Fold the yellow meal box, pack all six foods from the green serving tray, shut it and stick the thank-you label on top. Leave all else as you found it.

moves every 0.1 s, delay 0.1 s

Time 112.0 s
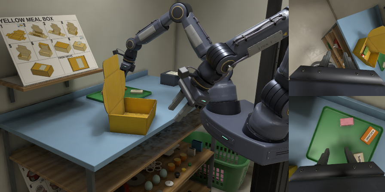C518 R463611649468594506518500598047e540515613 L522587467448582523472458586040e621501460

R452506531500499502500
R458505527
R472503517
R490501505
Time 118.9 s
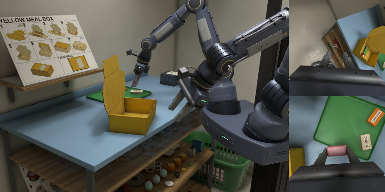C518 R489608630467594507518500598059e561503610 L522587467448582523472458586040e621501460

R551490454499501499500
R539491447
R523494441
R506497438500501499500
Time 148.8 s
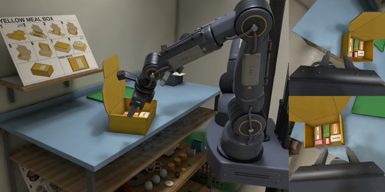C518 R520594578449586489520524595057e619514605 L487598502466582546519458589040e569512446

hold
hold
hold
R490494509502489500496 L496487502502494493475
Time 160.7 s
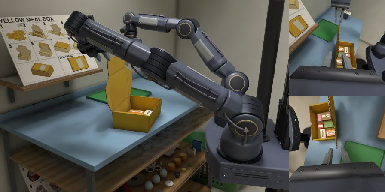C518 R481578613499592461405511528026e551530600 L458557545528564571595489472030e510549478

R502499499
hold
L502500499
L502500498
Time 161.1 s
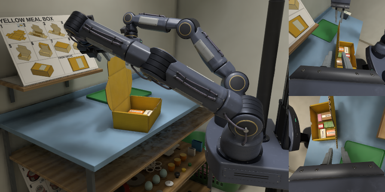C518 R481577613499592461405511528026e551530600 L458557546529564571595489472030e510549478

hold
L502500499
hold
hold
L505503504
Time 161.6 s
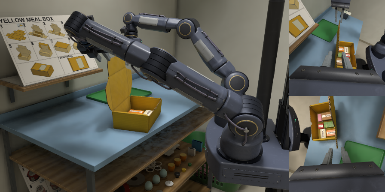C518 R481577613499592461405511528026e551530600 L458558545529564571595489472030e510548477

L509508508
L509511511
L508512514
L508514516
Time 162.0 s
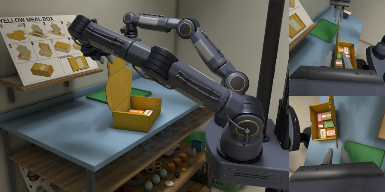C518 R481577613499592461405511528026e551530600 L461562550529564571595489472030e511547473

L507513515
L505507509
hold
hold
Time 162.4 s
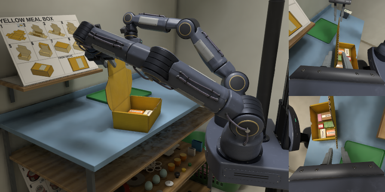C518 R481578613499592461405511528026e551530600 L463566555529564571595489472030e511547472

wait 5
L501499500
hold
hold
hold
L501499499500500500485
hold
hold
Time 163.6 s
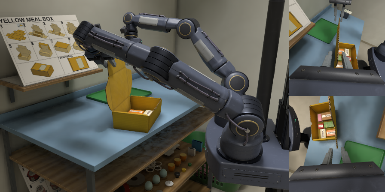C518 R481577613499592461405511528026e551530600 L463566555529564571595489472030e511547472

hold
hold
hold
L501500499503500508500
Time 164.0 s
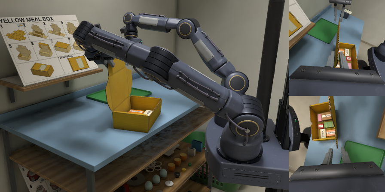C518 R481577613499592461405511528026e551530600 L463566555529564571595489472015e511547472

L502500499506500520500e511488467
L504498498508500529500
L506498497509500532500
L507500497510500532500
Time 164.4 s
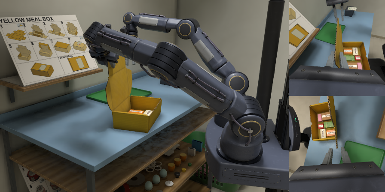C518 R481577613499592461405511528026e551531600 L464566555508563577593522472015e515542460

L509501496510500532500
L510502496509500532500
L509504496508500531500
L509506496509500532500
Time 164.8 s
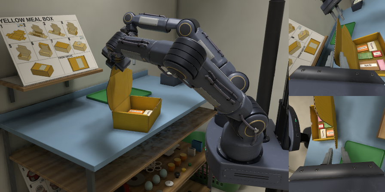C518 R481577613499592461405511528026e551531600 L468566554482548586572566478017e526537443

L509508496509500532500
L508510497509500532500
L507510497509500531500
L507511497509500531500
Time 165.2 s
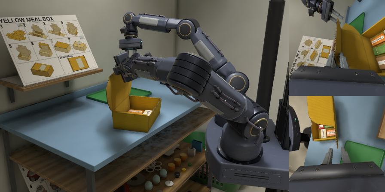C518 R481577613499592461405511528026e551531600 L471569553465522591532594490016e527545431

L506511497509500532500
L505511498510500531500
L503511499510500531500
L502510499508500527500e486586499
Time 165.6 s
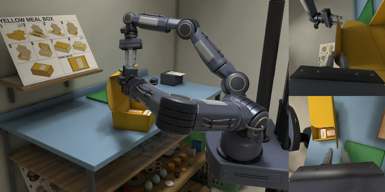C518 R481577613499592461405511528026e551531600 L474574552462490592485599504016e519569423

L501508499506500520500e494571504
L500506500504500514500e498560508
L500506500504500512500e502560509
L499506499504499512500e503545509
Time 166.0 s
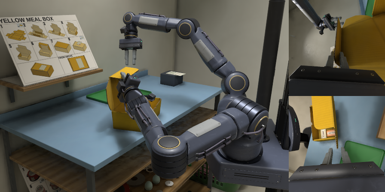C518 R481577613499592461405511528026e551530600 L474576551467472590458590513016e516599424

L499505499502499508500e502522506
L501501501500500499500e501511503
L503497502498501493500e498486496
L502496501497501490500
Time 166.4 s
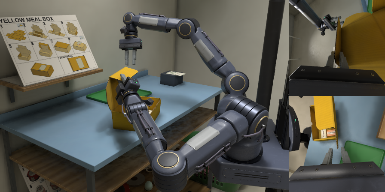C518 R481578613499592461405511528026e551530600 L474578551468468589453587515015e517613426

L500497501496500489500
L500497501496500489500
L500495501496500487500
L500492500493500478500
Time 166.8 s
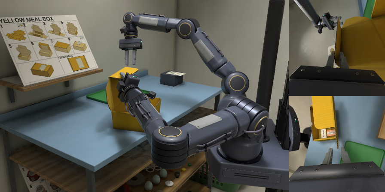C518 R481577613499592461405511528026e551530600 L474576551465479591469594510015e516592423

L500491500491500471500
L500491500490499468500
L499492499490499467500
L498491498490500467500
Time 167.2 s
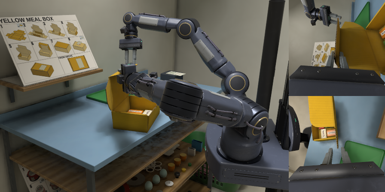C518 R481577613499592461405511528026e551530600 L473573552461508592511599496015e522559424

L499491497491500469500e516463515
L502490492493500475500e515472511
L505487485494500481500e515481503
L508485473496500487500e520488491
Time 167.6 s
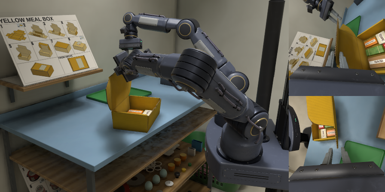C518 R481578613499592461405511528026e551531600 L473569549470534589552584485015e530542430

L510484469497500492500e522492485
L507491481e511498491
L502497495500501499500e501501498
Le498502501
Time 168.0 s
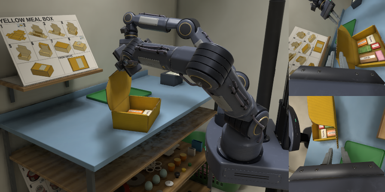C518 R481577613499592461405511528026e551530600 L476564539474541588560578482015e538538425

hold
hold
L491500489490495487511
L482499477480489474500
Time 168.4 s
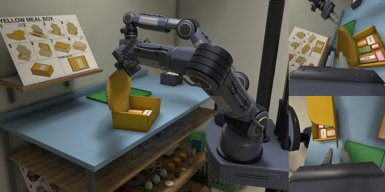C518 R481577613499592461405511528026e551531600 L475565539476543587563575480015e538538425

L481495473477487470500
L481497473476487469500
L481508479476488470500
L481519488476488471500
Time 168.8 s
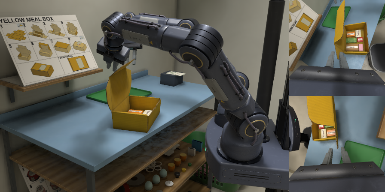C518 R481577613499592461405511528026e551531600 L466563527490578562592531476020e536529441

L484533502478491477500
L488541512482494483500
L494529510489497490500
L499510503
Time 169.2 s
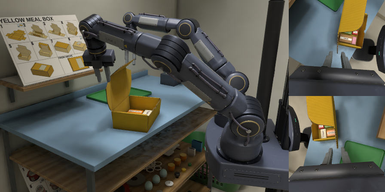C518 R481578613499592461405511528026e551531600 L459577529511593536599494485026e518538464

hold
hold
hold
hold
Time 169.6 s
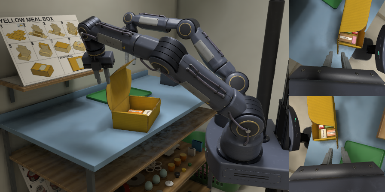C518 R481577613499592461405511528026e551530600 L459578529512593535599493485026e516539466

L501500500
L500500500
hold
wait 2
R500503497500500502506 L504506501500497500506
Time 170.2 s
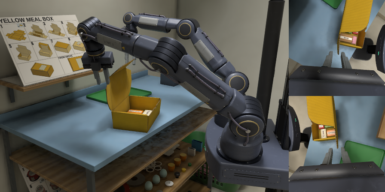C518 R481577613499592461405511528026e551531600 L459578529512593535599493485026e516540467

R499507495501499503500 L507514502500495500500
R499511494501499503500 L506518504e500502490
R499514493 L504520506500499500500
R500516493 L502513505
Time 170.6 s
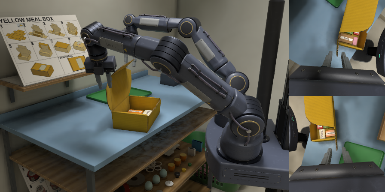C518 R480581612496592462404508527032e553529599 L460584530510593535599493489032e517539463

R500516493 L502504502
R501509495
hold
hold
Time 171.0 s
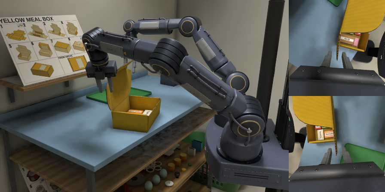C518 R480587609496592462404507528032e553528598 L461588532511593535599493490032e516540463

hold
hold
hold
L501498499
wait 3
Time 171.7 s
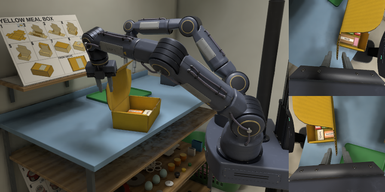C518 R480587609496592462404507528032e554528598 L461587532511593535599493490032e517540463

R501499500500500500468 L501500500500500500468
hold
R501500499
hold
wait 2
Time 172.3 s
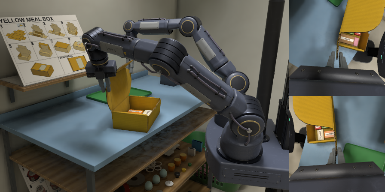C518 R480587609496592462404507528002e553528598 L461587532511593535599493490005e516540463

hold
hold
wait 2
R504499498501507501500 L506499499500493502500
R510499495502518503500e523480489 L513499499500481504500
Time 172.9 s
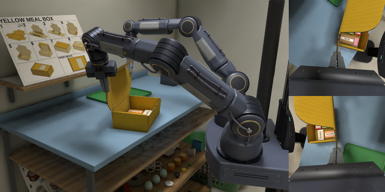C518 R480587609496592462404508529002e553528598 L461587532510593535599493491002e516540463

R515499493503526503500e534473485 L518499500500473505500
R515499491502529503500e536475487 L518500502500471504500
R514499490502530502500 L517500504500470503500
R513500489501529502500 L517500505501470503500
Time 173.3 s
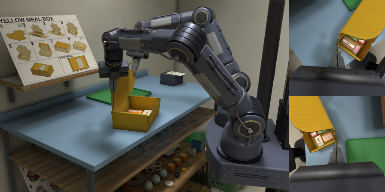C518 R486587606478593471423502563002e567517593 L468587532489593536595500531002e528529456

R512500488501528502500 L516501507501471503500
R511500487500529502500 L515501508501471502500
R510500487500529502500 L514501509502471502500
R509501486500528503500 L513501510502471502500
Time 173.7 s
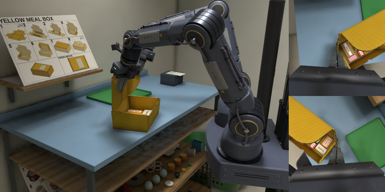C518 R490587601463592485458498591002e582511589 L474588535469591528571502571002e540520458

R508501486499529503500 L512502511502471502500
R506501486499529503500e511495481 L510502512503471502500
R504501486498528502500e505496474 L508503509504475504500
R503501485498529503500e502497468 L507505505504481507500
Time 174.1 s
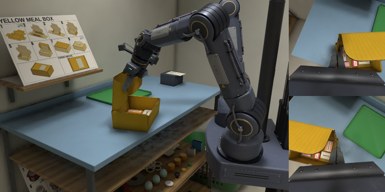C518 R493588595455589502501498600002e591508583 L479588539456589514533501594002e545515466

R503502487499523505500e502498469 L506508500505489511500
R502505491500514509500 L504512496505494516500
R501508494501506512500 L502515495504497518500
R501510496502501514500 L500517494503497517500e505498508
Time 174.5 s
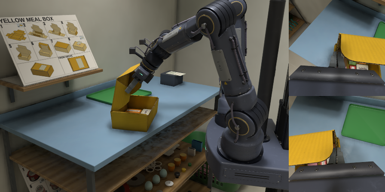C518 R493590591446583516529501596002e593507571 L481591540438577513519498598002e551513470

R501512497503499515500 L500519494503497516500
R500512497503499515500 L499521494503497516500
R499513497503499515500 L498522495502497516500
R497514498503499514500 L497522495502496515500
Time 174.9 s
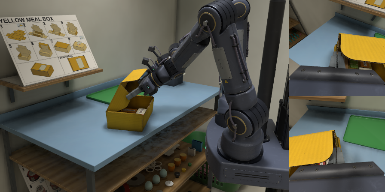C518 R493596589427565519526502596002e595507565 L481597538418555516517497598002e552512474

R496514498502499515500 L495523495502496514500
R495515498502499515500 L494523496502497515500
R494515498502498515500 L495520497501497511500
R493515499501498514500
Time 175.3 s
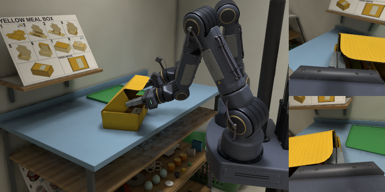C518 R491602589412543520523502597002e581511555 L480605537406531517516496599002e543517488

R495512499501499511500
R498504498501500507500 L499501499500499498500
L501500499
hold
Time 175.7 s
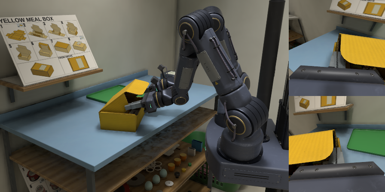C518 R489607588407532519522504598002e566518550 L479607537406530515514496599002e540520493

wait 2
R501499500500500501524 L501499500500500499540
L501499500500500499540
L501499500500500500540
L501499500500500500540
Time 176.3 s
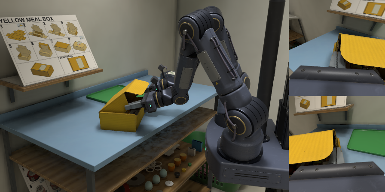C518 R489607588407531519521504598006e566518550 L479607537406531515514496599007e541520492

L501500500500500499540
L501499499500500500527
L501499499500500500500
hold
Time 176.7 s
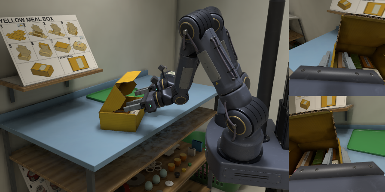C518 R489607588407531519521504598026e566519550 L479607537406531515514497599042e541520492

hold
hold
R503499499 L503499500
R512496497 L512496498
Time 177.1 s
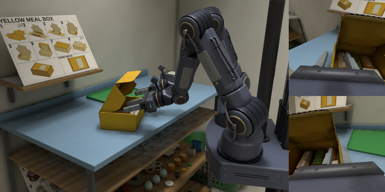C518 R489607588407531519521504598026e565519550 L479607537406531515514496599056e541520492

R521492499 L521493494
R522492512e512490515 L518492480
R518495527e505491529 L508494468
R509498532497498497500e507489542 L500493466496502498500
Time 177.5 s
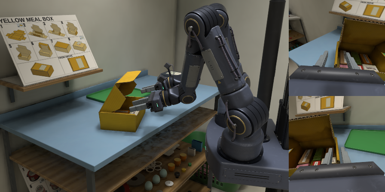C518 R497604592407531519521504598026e570515553 L486604531406531515514496599056e544517488

R500499530492497493500e515488550 L497489472490505496500
R490500523486496489500e525488555 L496483483484509494500
R483501515483494486500 L494479493479511492500
R484501510486494487500 L495481498482510492500e531492475
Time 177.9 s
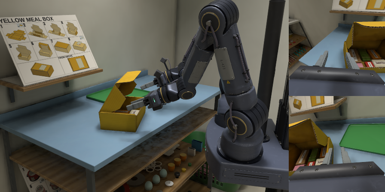C518 R494605603411544508517517597026e577510574 L484599521410540517524513596056e553512471

R487499508489496489500 L496484499485508493500e524495484
R488499506489496491500 L497486498486507494500e516497487
R487498506489496491500 L497486498487508495500
R486500505489496490500 L496485499486509495500
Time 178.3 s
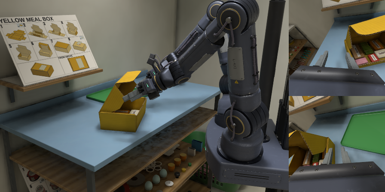C518 R488605607419558493515533593026e583511591 L482592520417553517538531587056e564509462

R484502504488495490500 L496484499485509494500
R483504504487494489500 L496484500484510494500
R477506504486493488500 L495483503482513494500
R469508503485492487500 L494480507480516494500
